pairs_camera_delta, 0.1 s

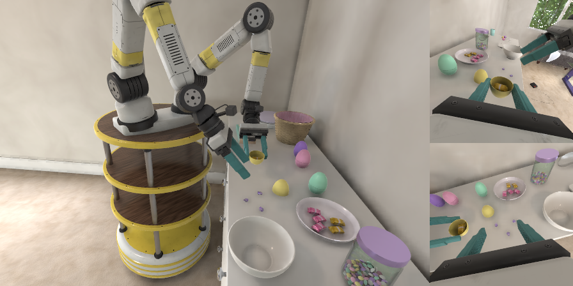R 92 71 659, 62 74 28, -12 43 -89, 81. L 157 45 803, -1 78 -62, -100 -3 -1, 56. Camera 474, 4 -90 -44

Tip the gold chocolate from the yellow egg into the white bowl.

R: position x=-49 y=-6 z=-27 rotation rx=+0.0 ry=+0.0 rz=-2.3 | L: position x=-5 y=-5 z=-50 rotation rx=+4.7 ry=+4.7 rz=-2.6 grip=-10
